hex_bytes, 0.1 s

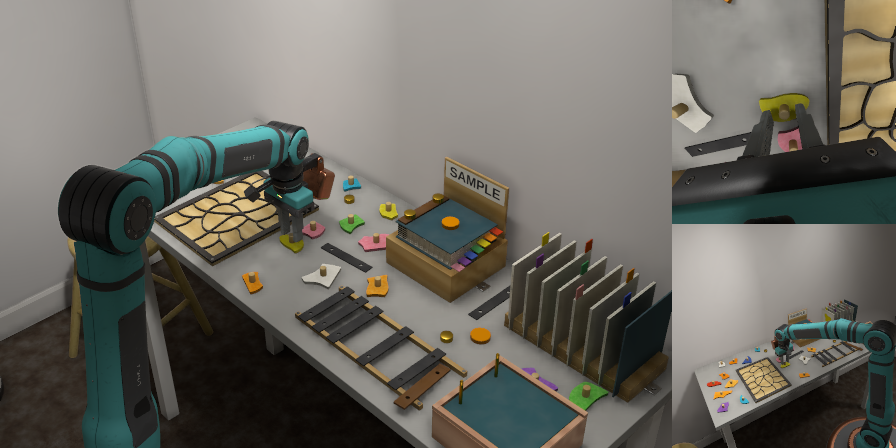R -142 1177 1622, 0 100 0, -70 0 72, 30. Base. Camera 1212, -2 58 81, 100 4 0

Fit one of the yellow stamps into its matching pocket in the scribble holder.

8007FF813800800800B9D800800800
